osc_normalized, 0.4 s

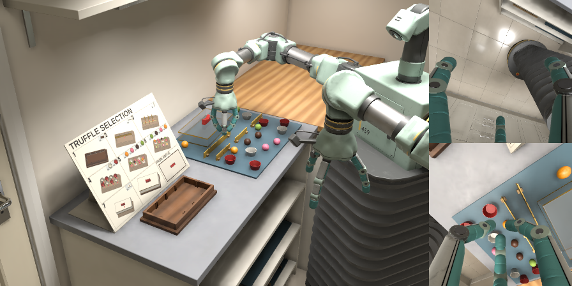R 383 -446 985, 0 1 -100, -42 -91 -1, 19, tips 0 -17 147, 15 9 146, -15 9 146. L 409 192 1158, 0 0 -100, 0 -100 0, 142, tips 0 82 147, 71 -41 147, -71 -41 147. Base. Camera 1008 903 1786, -35 -79 -50, -92 40 0

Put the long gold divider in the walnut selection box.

[-0.025, -0.184, -0.089, 0.002, -0.002, 0.457, 0.73, 0.000, 0.000, 0.000, 0.000, 0.000, 0.000, 0.000, 0.000, 0.000, 0.000, 0.000, 0.000, 0.000, 0.000, 0.000, -1.00, 0.000, 0.000, 0.000, 0.000, 0.000, 0.000, 0.000, 0.000, 0.000, 0.000, 0.000, 0.000]
